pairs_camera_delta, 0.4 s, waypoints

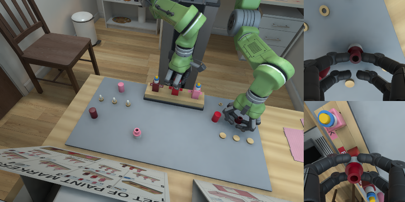R 101 -70 710, -5 65 76, -59 60 -54, 9, tips 19 -13 131, 18 12 131, -18 12 130, -18 -12 131. L 326 86 677, -4 65 76, 72 55 -43, 15, tips 19 17 131, 18 -14 130, -18 -13 130, -18 12 130. Base. Camera 1326, 4 -65 -76

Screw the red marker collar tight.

R: position x=+0 y=+0 z=+0 rotation rx=+0.0 ry=+0.2 rz=+0.2 grip=-9 thumb thumb_x=+0 thumb_y=+3 thumb_z=-3 index index_x=+0 index_y=-7 index_z=-5 middle middle_x=+0 middle_y=-8 middle_z=-4 ring ring_x=+0 ring_y=+8 ring_z=-5 | L: position x=+0 y=+0 z=+0 grip=-4 thumb thumb_x=+0 thumb_y=-1 thumb_z=+0 index index_x=+0 index_y=+2 index_z=-1 middle middle_x=+0 middle_y=+0 middle_z=+0 ring ring_x=+0 ring_y=+0 ring_z=+0 | base forward=+0 left=+0 turn_left=+0.0
